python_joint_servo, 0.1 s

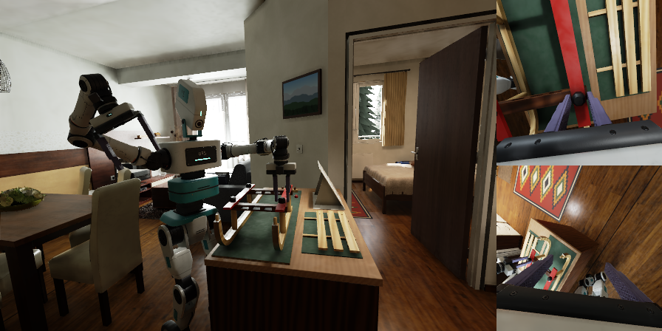R joints -5 115 32 80 -49 100 -129, 407 -435 445, 26 32 -91, -60 -69 -42, 128. L joints 95 11 -86 51 -90 97 -25, 598 107 199, 0 0 -100, 90 43 0, 41. Torso joints 389. Base. Camera 1195 -729 504, -69 71 -14, 73 69 -5
right.servo_j([-0.084, 2.002, 0.558, 1.397, -0.861, 1.753, -2.255])
right.gripper.move(0.128)
left.servo_j([1.654, 0.199, -1.496, 0.894, -1.568, 1.692, -0.430])
left.gripper.move(0.041)
torso.move(0.389)
base.move(0.000, 0.000, 0.000)

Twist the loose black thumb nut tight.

left.servo_j([1.655, 0.197, -1.496, 0.890, -1.568, 1.694, 0.048])
